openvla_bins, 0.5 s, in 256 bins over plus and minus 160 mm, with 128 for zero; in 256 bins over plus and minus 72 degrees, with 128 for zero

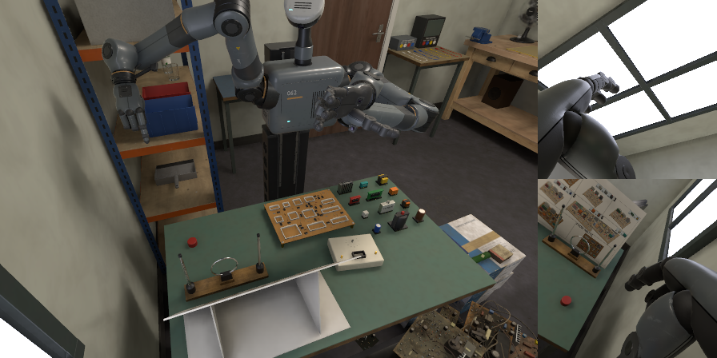R -383 -148 867, 1 77 63, 28 61 -74, 71, tips 17 -13 122, 29 105 124, 6 44 75, -13 40 67. L 174 -89 524, 23 65 -72, 92 9 37, 96, tips 17 36 107, 32 -130 106, 6 -131 107, -20 -131 104. Base. Camera 797, -1 -77 -63

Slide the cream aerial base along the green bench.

128 128 128 128 128 128 188 128 128 128 128 128 128 128 128 128 128 128 128 183 218 228 198 53 158 255 128 128 128 128 128 128 128 128 128 128 128 128 128 128 128
